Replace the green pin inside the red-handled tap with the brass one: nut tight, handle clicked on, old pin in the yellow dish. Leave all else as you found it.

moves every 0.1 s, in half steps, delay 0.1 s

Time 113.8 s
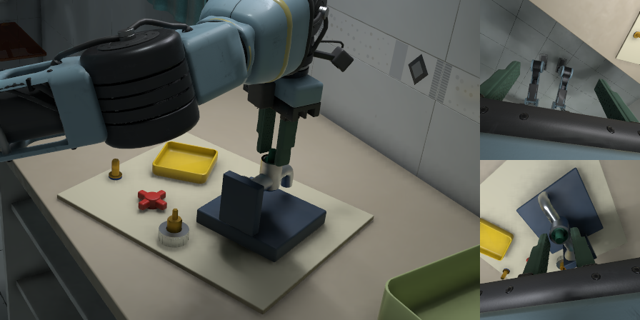C529 R522620476500600500558500418032e483569410 L401581520500600500581500442110e335553550

R500500500
hold
hold
hold
hold
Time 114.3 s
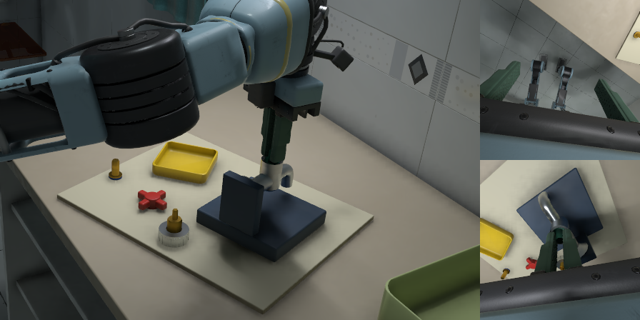C529 R522620476500600500558500418010e483569410 L401581520500600500581500442110e335553550

hold
R500474500
R496452505
R476462526
R453488550
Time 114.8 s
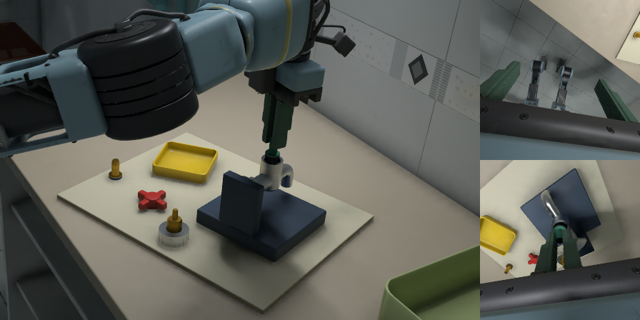C529 R521614477500600500558500418010e482567410 L401581520500600500581500442110e335553550

R438506568
R432516576e496496545
R429524577
R429530577
R433536574
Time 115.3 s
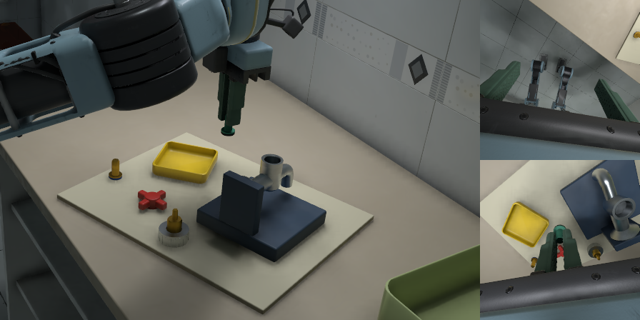C529 R504617496500600500558500418010e481565421 L401581520500600500581500442110e335553550

R437544569
R449552555
R465552539
R484534519
R496512505
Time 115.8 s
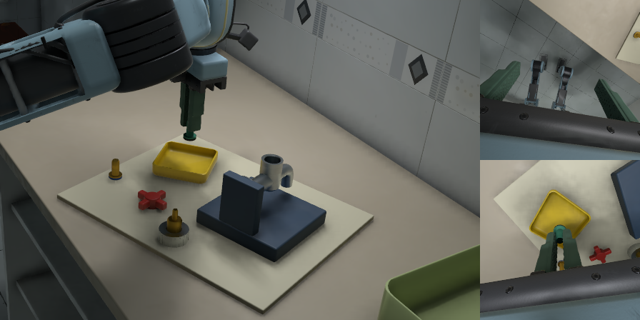C529 R491630511500600500558500418010e479567435 L401581520500600500581500442110e335553550

hold
hold
R500512500
R500528500
R500540500
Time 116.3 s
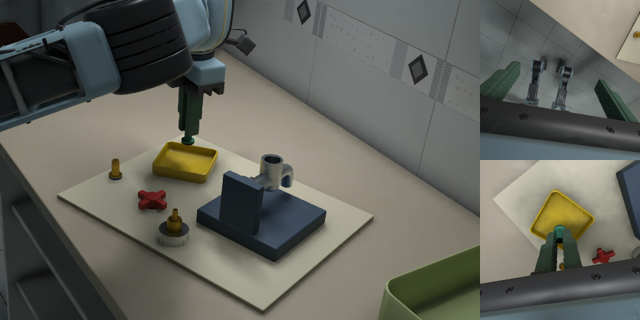C529 R490632511500600500558500418010e479567435 L401581520500600500581500442110e335553550

R500544500
R500540500
R500530500
R500514500
hold
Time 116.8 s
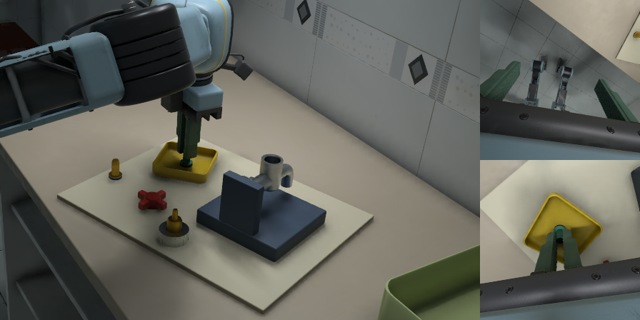C529 R491641511500600500558500418010e480571436 L401581520500600500581500442110e335553550

hold
R500504500500500500518
hold
hold
R500500500
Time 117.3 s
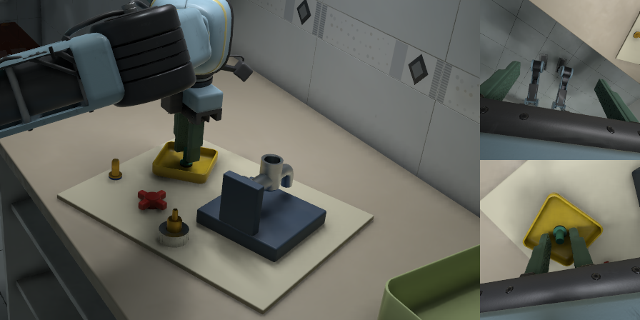C529 R491642511500600500558500418028e480572436 L401581520500600500581500442110e335553550

R500496500
R500476500
R495456497500500500514
R469454485
R439466470
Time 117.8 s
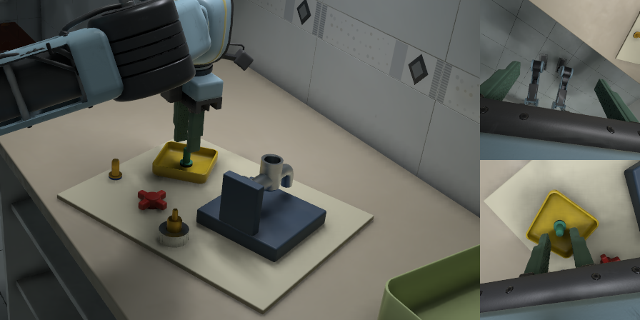C529 R489636511500600500558500418037e480570435 L401581520500600500581500442110e335553550

R417476460
R408484455
R412494457
R429502463e503496477
R460504478
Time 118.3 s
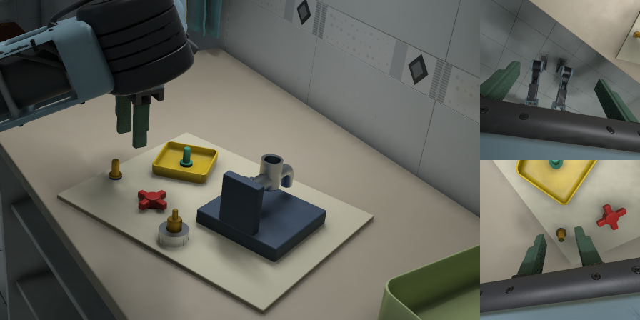C529 R467631500501600500558500418042e480563425 L401581520500600500581500442110e335553550

R486504493
hold
hold
R500512500499500502490
R500524500
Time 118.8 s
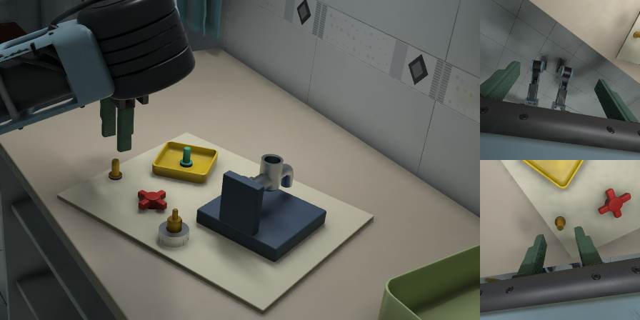C529 R464632498500600500558500418042e480563424 L401581520500600500581500442110e335553550

R499536502500500500500
R499540502
R500536500
R500526500
R500514500
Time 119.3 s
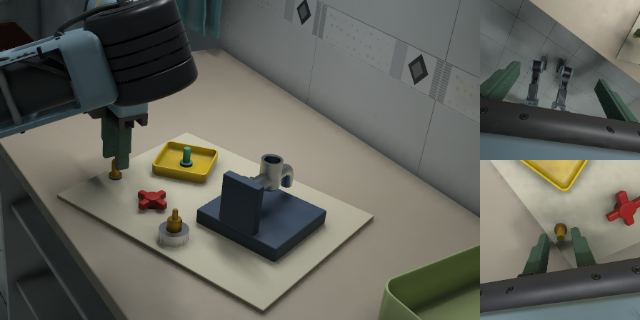C529 R464641498500600500558500418032e481566426 L401581520500600500581500442110e335553550

hold
hold
R500500500500500500468
hold
hold
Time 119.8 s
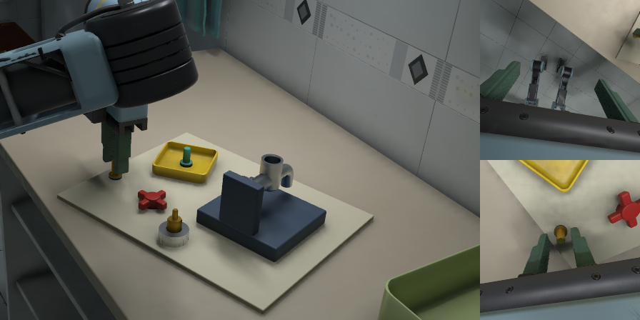C529 R464643498500600500558500418024e481567426 L401581520500600500581500442110e335553550

hold
hold
hold
hold
hold
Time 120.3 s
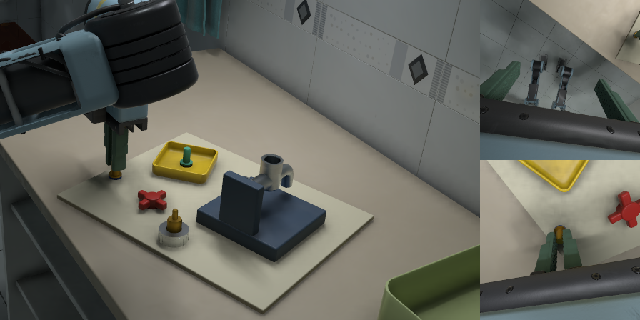C529 R464643498500600500558500418011e481567426 L401581520500600500581500442110e335553550

R500488500
R503472499
R511450496
R521432493
R543426485
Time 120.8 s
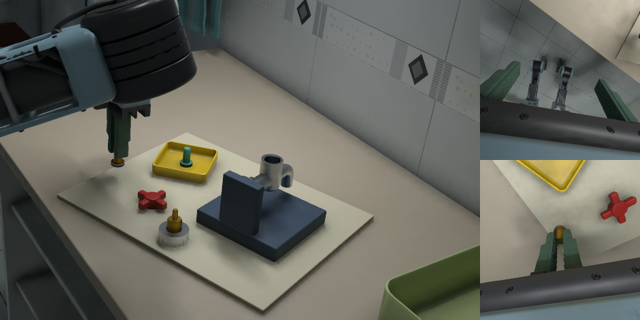C529 R465635498500600500558500418011e481565424 L401581520500600500581500442110e335553550

R562430477
R577440471
R587450469
R592462467
R595468466
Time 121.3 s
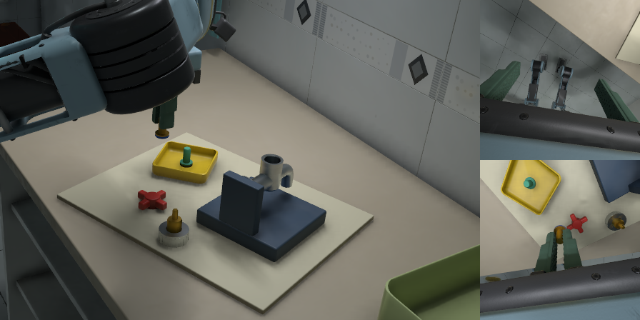C529 R484618491500600500558500418011e480562414 L401581520500600500581500442110e335553550

R595474464e505514480
R597478465
R597486465
R595490464
R585498468
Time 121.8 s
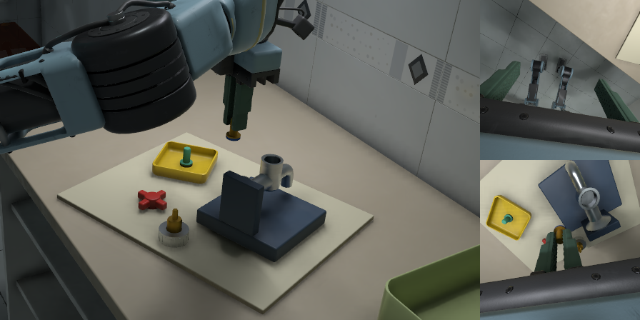C529 R510612481499600500558501418011e481565410 L401581520500600500581500442110e335553550

R570504474
R540504486
hold
hold
hold
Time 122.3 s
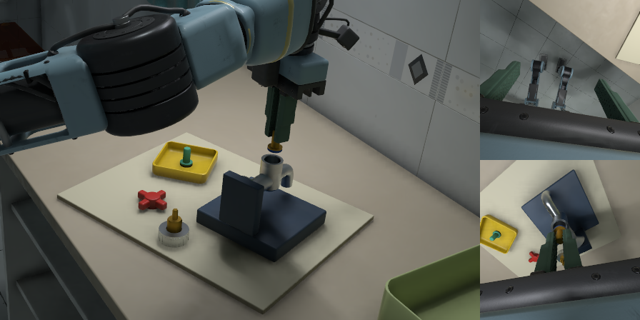C529 R522612476500600500558500418011e482567411 L401581520500600500581500442110e335553550

hold
hold
R498508499
R498518499
R500524500
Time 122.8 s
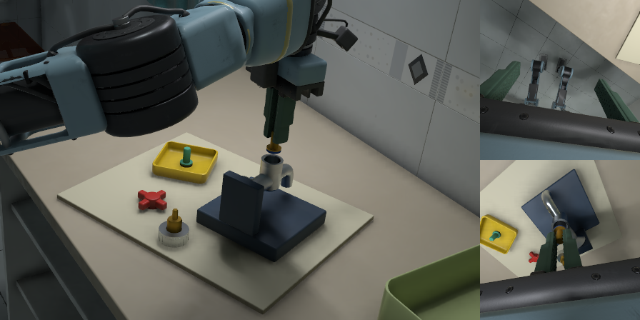C529 R522614476500600500558500418011e482567411 L401581520500600500581500442110e335553550

R500522500
R500526500
R500528500
R500520500
hold
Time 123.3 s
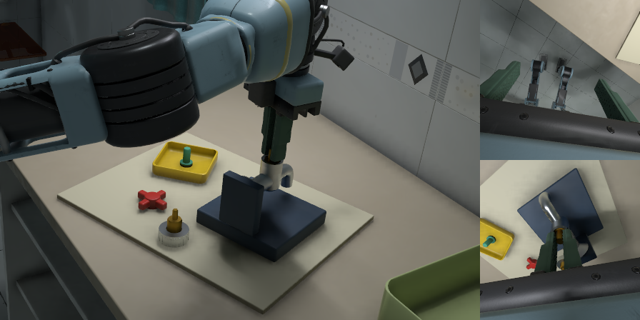C529 R522620476500600500558500418011e483569410 L401581520500600500581500442110e335553550

hold
R500502500500500500517
hold
hold
hold
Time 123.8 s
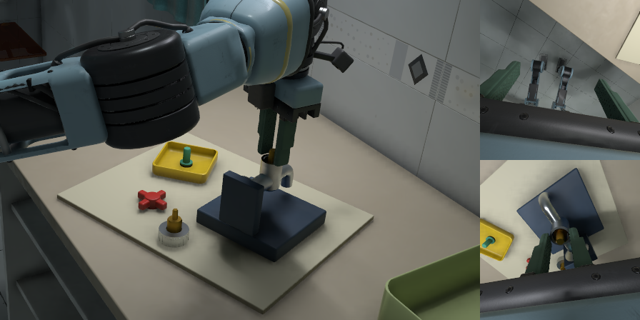C529 R522621476500600500558500418028e483570410 L401581520500600500581500442110e335553550

R500486500
R500464500
R482460491500500500520
R452474476
R425494461
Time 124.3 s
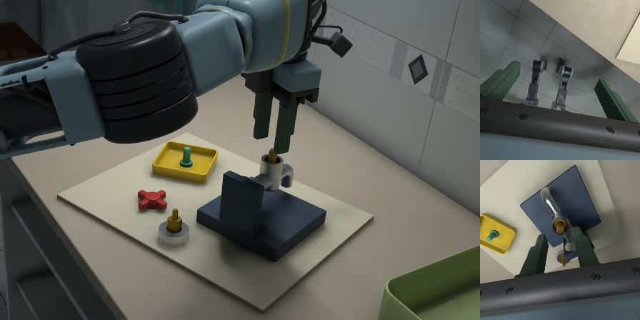C529 R519615475500600500558500418045e482568409 L401581520500600500581500442110e335553550

R409510453
R407526452
R408540455
R423552462
R444564473
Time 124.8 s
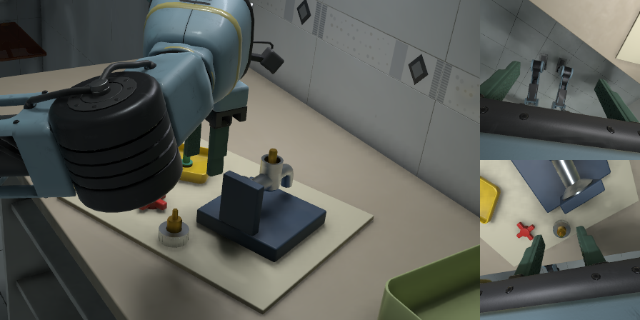C529 R496620463501600500558500418048e481573389 L401581520500600500581500442110e335553550

R469554485
R487528494
hold
hold
R501512498500500500492
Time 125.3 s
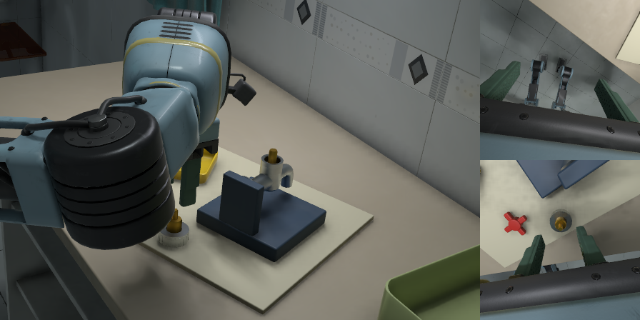C529 R490629461500600500557500418048e480579384 L401581520500600500581500442110e335553550

R501528498
R501542498e504522497
R501548498e504520502
R500542500
R500530500
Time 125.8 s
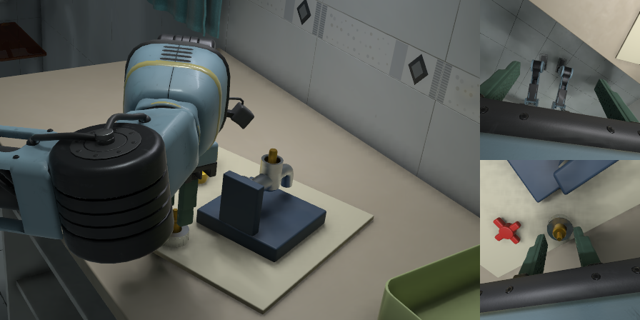C529 R490638460500600500558500418040e481582384 L401581520500600500581500442110e335553550

R500516500
R500506500
hold
R500500500500500500460
hold
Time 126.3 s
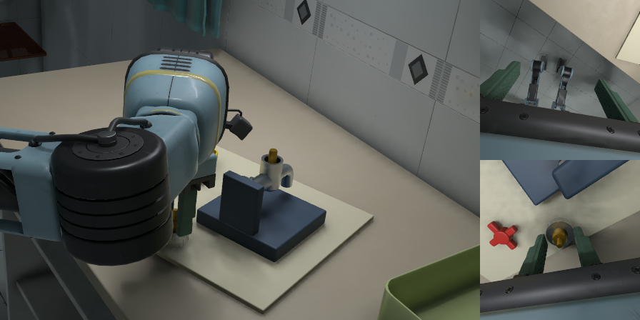C529 R490641460500600500557500418040e481583384 L401581520500600500581500442110e335553550

hold
hold
hold
hold
R500488500
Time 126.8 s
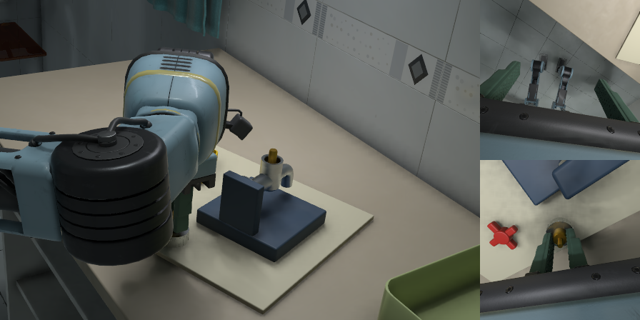C529 R490641460500600500557500418020e481583384 L401581520500600500581500442110e335553550

R500472500
R502448501
R505426503
R514410507
R522404513
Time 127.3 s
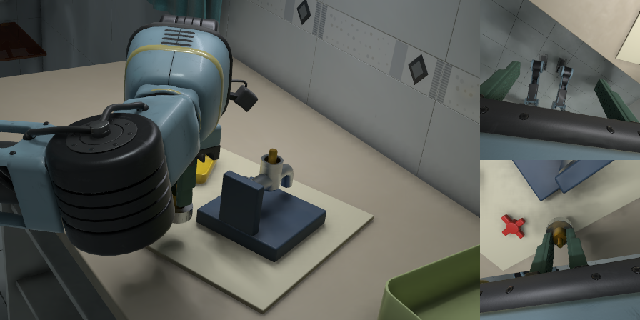C529 R491629461500600500557500418020e480580384 L401581520500600500581500442110e335553550

R535406519
R548412524
R563424531e500456554
R573442538e502464563
R584466543
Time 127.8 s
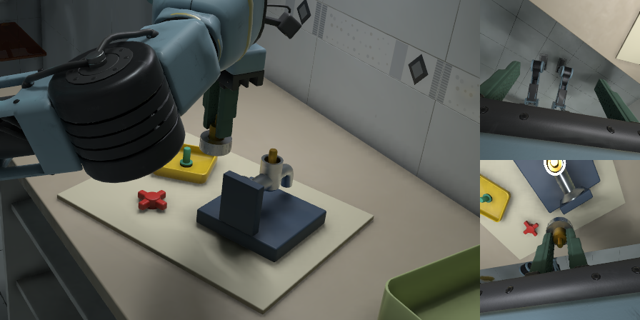C529 R504605467500600500558500418020e480568393 L401581520500600500581500442110e335553550

R585490544
R572518535
R550538525
R528530511
R510512503
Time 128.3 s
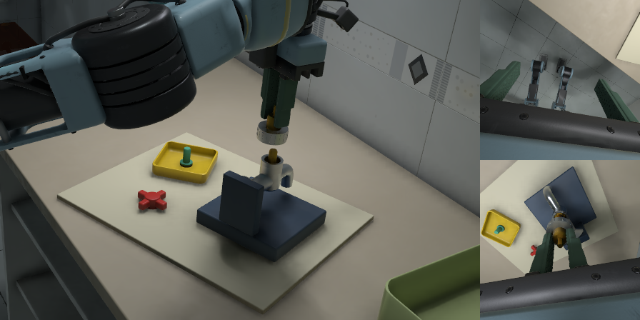C529 R522607476500600500558500418020e481565411 L401581520500600500581500442110e335553550

hold
hold
hold
R500512500
R497522501
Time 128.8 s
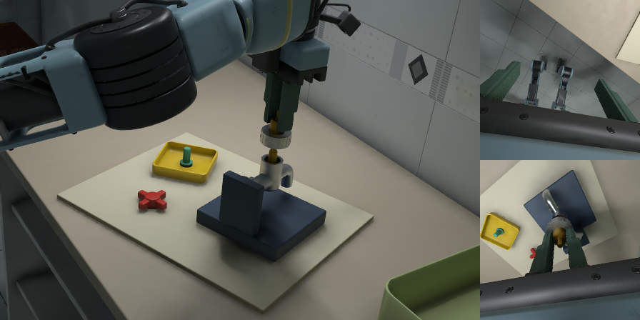C529 R522608476500600500558500418020e482565411 L401581520500600500581500442110e335553550

R497526501
R500524500
R500522500
R500520500
R500520500
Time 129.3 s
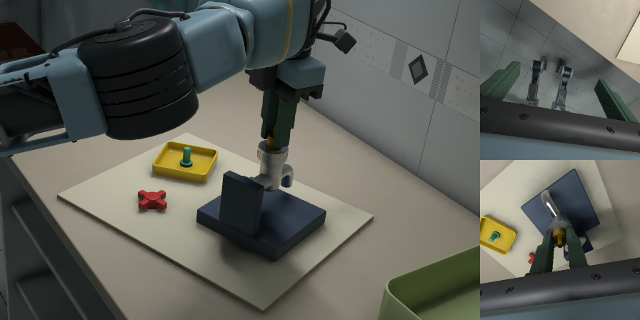C529 R522615476500600500558500418020e482567410 L401581520500600500581500442110e335553550

R501518498
R499510502
R500504500
hold
hold
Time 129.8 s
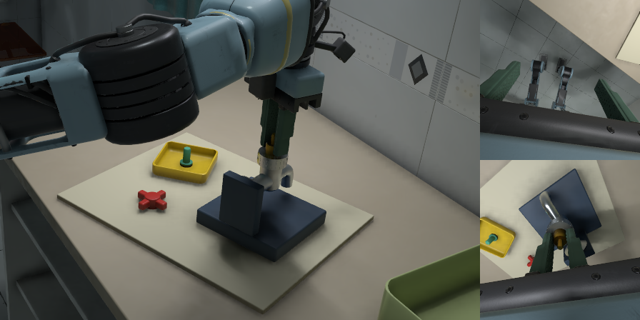C529 R522617476500600500558500418019e483568410 L401581520500600500581500442110e335553550

R500504500500500500534
hold
hold
hold
hold
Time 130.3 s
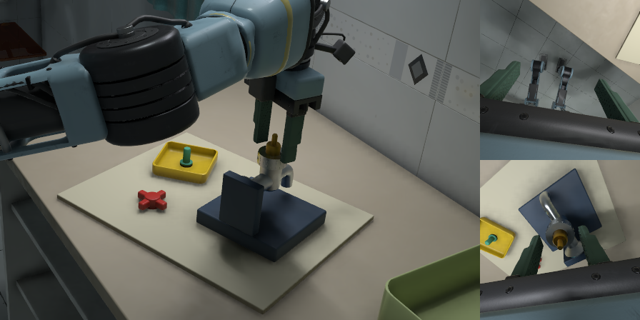C529 R522618476500600500558500418053e483569410 L401581520500600500581500442110e335553550

hold
R500504500
R498512499
R498518499
R500518500
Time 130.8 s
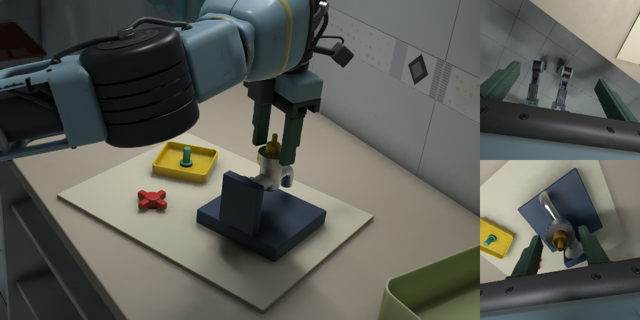C529 R522619476500600500558500418053e483569410 L401581520500600500581500442110e335553550

R500514500
hold
hold
R500500500500500500460
R500500500500500500460
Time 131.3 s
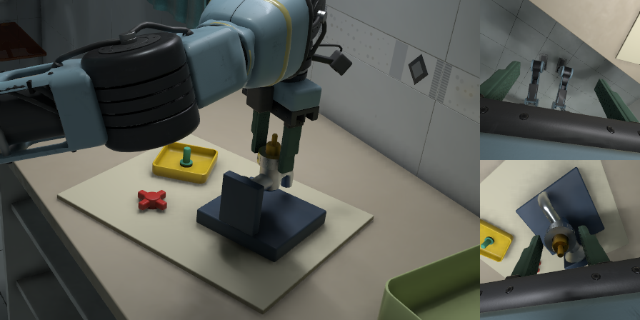C529 R522622476500600500558500418053e483570409 L401581520500600500581500442110e335553550

R500500500500500500460
R500500500500500500460
hold
hold
R499500502500546500500
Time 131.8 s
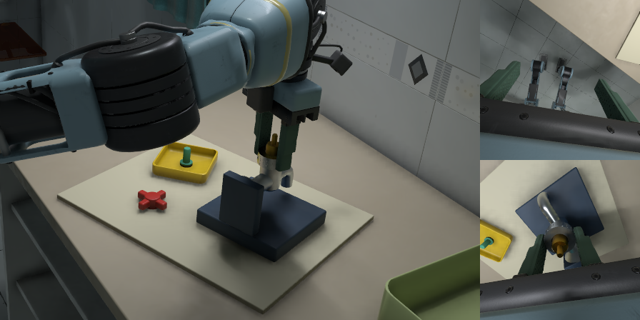C529 R522622476500600500557500418040e483570409 L401581520500600500581500442110e335553550

R499500502500592500500
R500500500500610500500
R500500500500610500500
R500500500500612500500
R500500500500612500500
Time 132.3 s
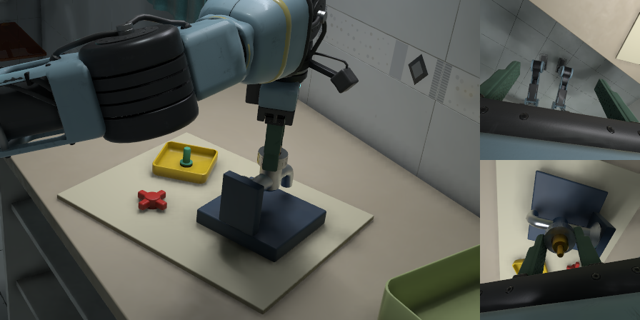C529 R522622476500600500476500403040e483568410 L401581520500600500581500442110e335553550

R500500500500612500500e499498502
R500500500500612500500
R500500500500612500500
R500500500501612498500
R500500500501612498500
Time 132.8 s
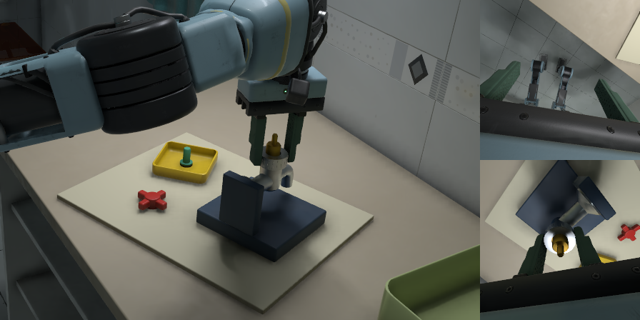C529 R522622476500600500404500473040e482567410 L401581520500600500581500442110e335553550

R500500500500612500500
R498500499500612500500
R498500499500612500500
R498500499500612500500
R498500499500612500500
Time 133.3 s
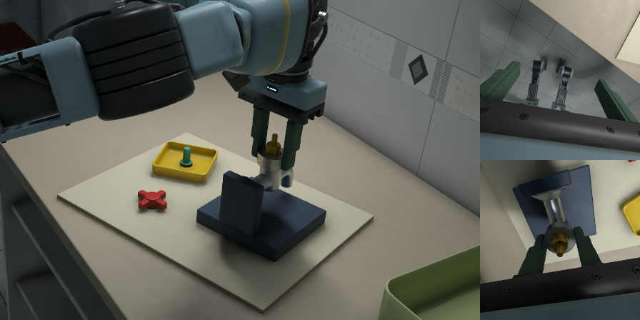C529 R522622476500600500428500569040e481564411 L401581520500600500581500442110e335553550

R498500499500612500500
R498500499500612500500
R498500499500612500500
R498502499500612500500
R497502501500612500500
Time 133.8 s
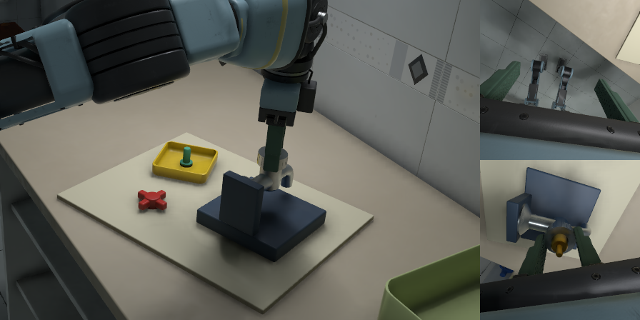C529 R522622476500600500524500597040e479560412 L401581520500600500581500442110e335553550

R497502501500612500500
R497502501500612500500
R499502502500612500500
R499502502500612500500
R499502502500604500510
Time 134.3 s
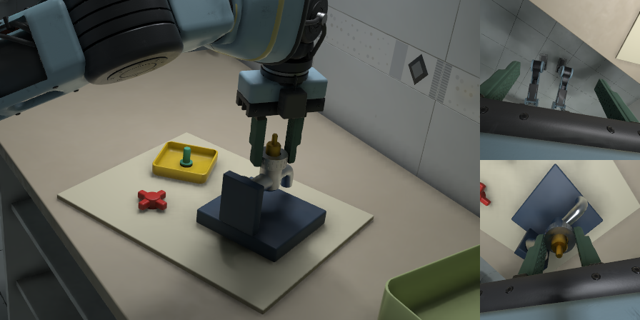C529 R522622476500600500596500528040e477556415 L401581520500600500581500442110e335553550

R500502500500562500508
R500502500501510498500
R500500500501452498500
R500498500500410500500
R500500500499392502500
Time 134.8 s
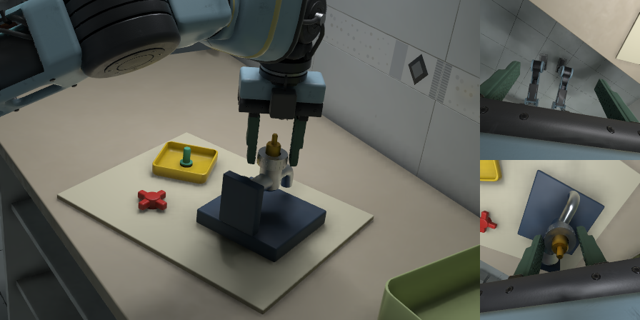C529 R522622476500600500599500515048e476554415 L401581520500600500581500442110e335553550

R500500500499390502500
R500500500500390500500
R500500500500390500500
R500500500500390500500
R500500500500388500500
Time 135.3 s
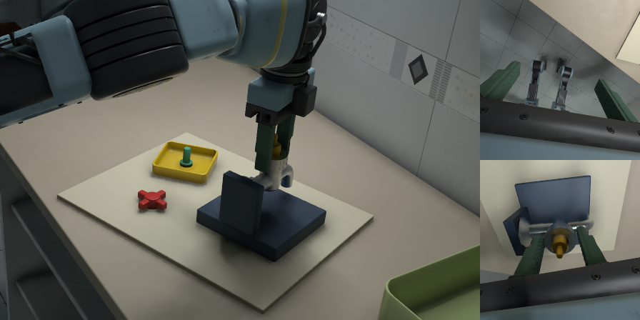C529 R522622476500600500538500592048e479559413 L401581520500600500581500442110e335553550

R500502500500390500500
R500500500500390500500
R500500500500390500500
R500500500498390499500
R500500500498388499500
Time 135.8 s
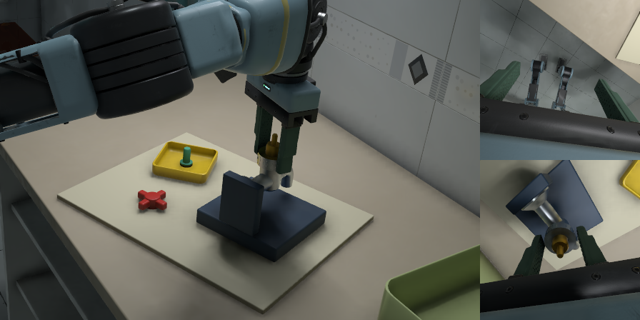C529 R522622476500600500440500580048e481563411 L401581520500600500581500442110e335553550

R500500500500388500500
R500500500500392500500
R500500500500390500500
R500500500500388500500
R500500500500388500500
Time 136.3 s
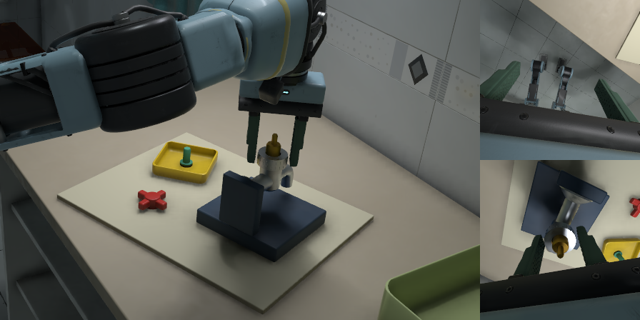C529 R522622476500600500401500490048e482566410 L401581520500600500581500442110e335553550

R499500502500390500500
R500500500498390499500
R500500500498390499500
R500500500500390500500
R500500500500390500500
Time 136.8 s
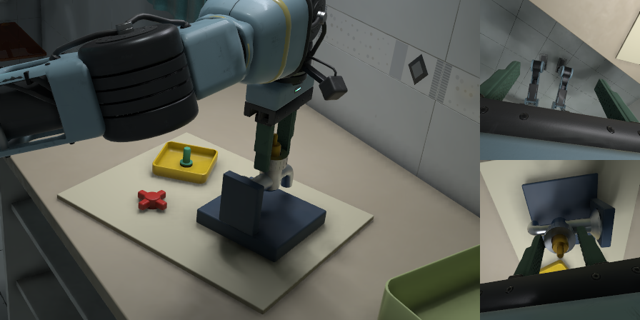C529 R522622476500600500459500409048e483568410 L401581520500600500581500442110e335553550

R500500500500392500500
R500500500500390500500
R500500500500396500460
R500500500500430500460
R500500500500470500460
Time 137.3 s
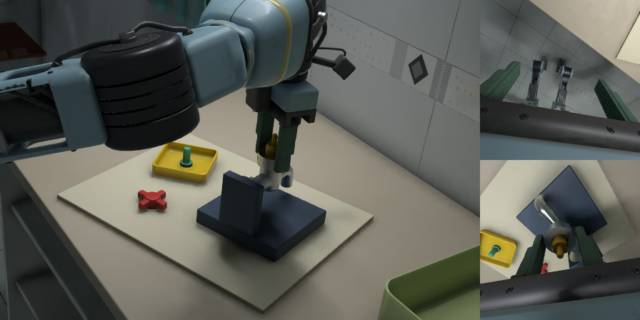C529 R522622476500600500552500414041e483570409 L401581520500600500581500442110e335553550

R500500500500492500490
R500500500500498500490
R500500500500500500490
hold
hold
